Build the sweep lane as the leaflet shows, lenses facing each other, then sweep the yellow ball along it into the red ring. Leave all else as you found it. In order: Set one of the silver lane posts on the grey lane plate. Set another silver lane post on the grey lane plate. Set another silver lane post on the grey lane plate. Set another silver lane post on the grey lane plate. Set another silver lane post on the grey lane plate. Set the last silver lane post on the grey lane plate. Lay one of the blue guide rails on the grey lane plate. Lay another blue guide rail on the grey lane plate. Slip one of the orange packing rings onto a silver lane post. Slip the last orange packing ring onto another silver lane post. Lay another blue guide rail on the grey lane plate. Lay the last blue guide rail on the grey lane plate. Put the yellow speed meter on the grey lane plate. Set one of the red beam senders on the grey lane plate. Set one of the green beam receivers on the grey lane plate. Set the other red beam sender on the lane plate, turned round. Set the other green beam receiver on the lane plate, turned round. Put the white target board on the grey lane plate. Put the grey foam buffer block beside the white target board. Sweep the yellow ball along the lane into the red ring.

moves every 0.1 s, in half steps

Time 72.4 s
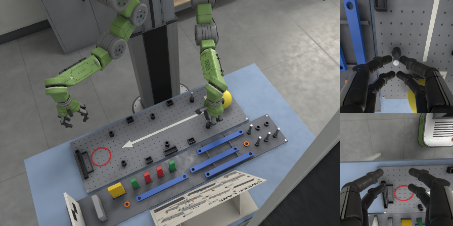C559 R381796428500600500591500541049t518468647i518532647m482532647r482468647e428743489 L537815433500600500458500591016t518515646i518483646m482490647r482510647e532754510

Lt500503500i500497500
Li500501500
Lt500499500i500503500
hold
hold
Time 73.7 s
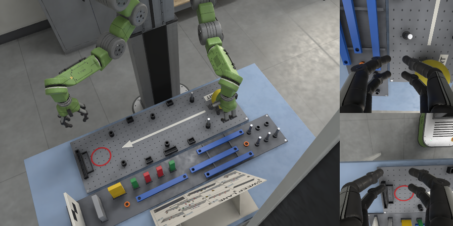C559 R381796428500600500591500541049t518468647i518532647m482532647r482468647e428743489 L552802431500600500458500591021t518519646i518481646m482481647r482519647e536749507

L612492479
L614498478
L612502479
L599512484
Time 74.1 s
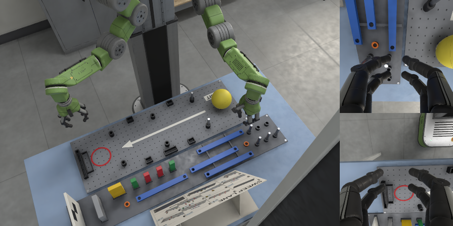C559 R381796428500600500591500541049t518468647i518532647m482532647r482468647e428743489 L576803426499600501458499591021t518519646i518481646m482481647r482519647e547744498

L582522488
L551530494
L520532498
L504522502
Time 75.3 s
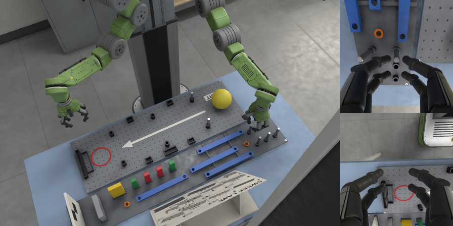C559 R381796428500600500591500541049t518468647i518532647m482532647r482468647e428743489 L585815424500600500458500591021t518519646i518481646m482481647r482519647e553744494

L499514502
L499504502
hold
Lt500497500i500502500m500503500r500497500
Lt500495500i500504500m500505500r500495500
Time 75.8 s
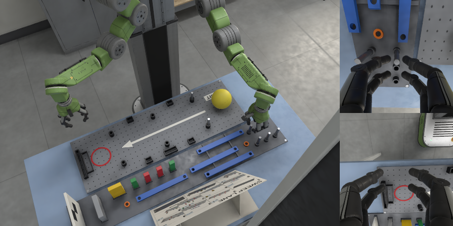C559 R381796428500600500591500541049t518468647i518532647m482532647r482468647e428743489 L585816424500600500458500591021t518518646i518482646m482482647r482518647e553745494

Li500504500m500505500r500495500
Lt500495500i500504500m500506500r500495500
Lt500495500i500504500m500506500r500495500
Lt500495500i500504500m500506500r500495500
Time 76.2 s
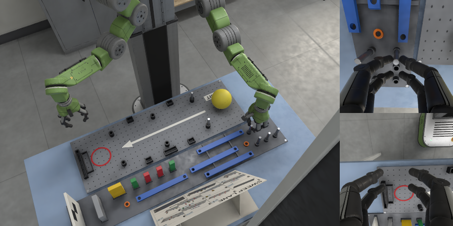C559 R381796428500600500591500541049t518468647i518532647m482532647r482468647e428743489 L585816424500600500458500591010t518512647i518486647m482488647r482512647e553745494

Lt500501500i500499500m500506500r500494500
Lt500501500m500506500r500494500
Lt500498499i500502499m500502499r500499499
Lt500487495i500517493m500514492r500486492
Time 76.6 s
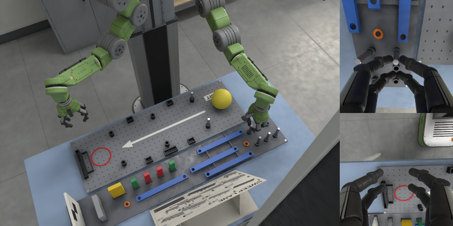C559 R381796428500600500591500541049t518468647i518532647m482532647r482468647e428743489 L585816424500600500458500591011t518512647i518485647m482494647r482508647e553745494

Lt500478489i500530485m500527483r500473483
L501498503t500473484i500537477m500534475r500466476
Lm500533476r500467477
Lt500475485m500532477
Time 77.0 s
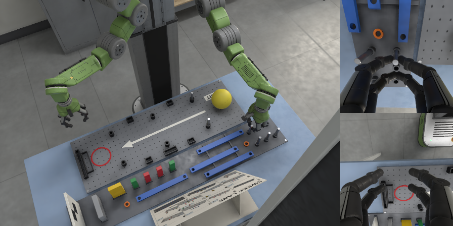C559 R381796428500600500591500541049t518468647i518532647m482532647r482468647e428743489 L585816424500600500458500591005t518509646i518488646m482496645r482505645e553745494

hold
hold
L501480503
L498462504
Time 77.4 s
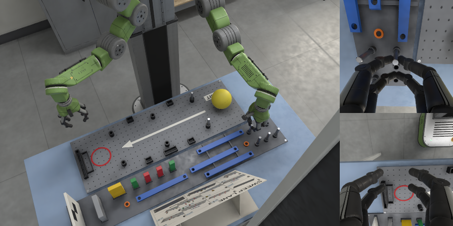C559 R381796428500600500591500541049t518468647i518532647m482532647r482468647e428743489 L585813424500600500458500591005t518509646i518488646m482496645r482505645e553745494

L491454507500502500500
L477456512500504500500
L448460523500508500500
L417468536500510500500
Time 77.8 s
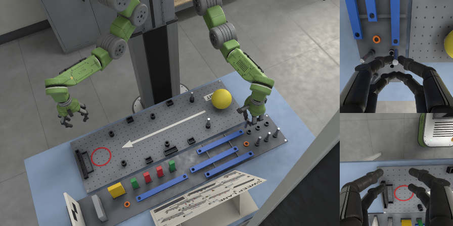C559 R381796428500600500591500541049t518468647i518532647m482532647r482468647e428743489 L577805427500600499462501593005t518509646i518488646m482496645r482505645e549745498

L396478544502516501500
L386484546502520501500
L382490545502524501500
L381494542502526501500
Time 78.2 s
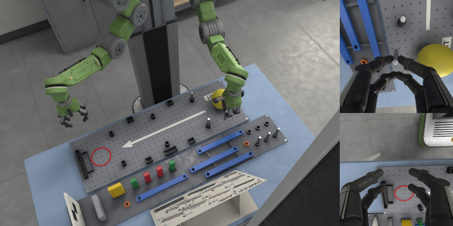C559 R381796428500600500591500541049t518468647i518532647m482532647r482468647e428743489 L553802436501600499477501597005t518509646i518488646m482496645r482505645e538750510

L378496539502528501500
L377496536501530503500
L377494532501530503500
L377494527502530501500
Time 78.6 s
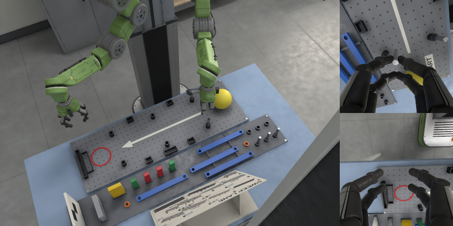C559 R381796428500600500591500541049t518468647i518532647m482532647r482468647e428743489 L527800442501600499498501600005t518509646i518488646m482496645r482505645e529753518

L377494523502530501500
L376494520501530503500
L374494515501528503500
L373494510501526503500
